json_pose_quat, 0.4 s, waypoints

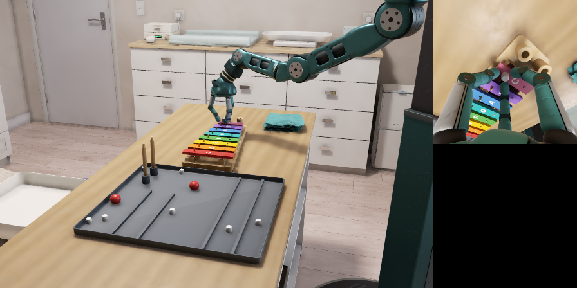R 656 219 851, 0 0 -100, -59 -81 0, 24, tips 0 -21 153, 18 10 153, -17 10 152. Base. Camera -761 1054 1366, 81 -46 -35, -49 -87 0
{"arm": {"position": [0.656, 0.219, 0.851], "rotation": [0.002, 0.951, -0.310, -0.001], "gripper": 0.024, "thumb": [0.000, -0.021, 0.153], "index": [0.018, 0.010, 0.153], "middle": [-0.017, 0.010, 0.152]}, "base": [0.000, 0.000, 0.000]}

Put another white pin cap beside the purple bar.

{"arm": {"position": [0.654, 0.221, 0.859], "gripper": 0.018, "thumb": [0.000, -0.017, 0.152], "index": [0.014, 0.009, 0.152], "middle": [-0.014, 0.007, 0.152]}}
